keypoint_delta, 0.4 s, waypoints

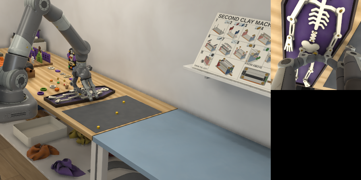R -278 750 1978, 0 100 1, 84 0 -54, 0, tips 0 -11 155, 30 103 173, 0 7 157, -30 106 171. Base. Camera 786, 3 34 94, 100 -7 0

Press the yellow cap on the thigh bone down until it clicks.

R499495501494500502503500497t500493502i500516489m500508502r500514489 B500500500
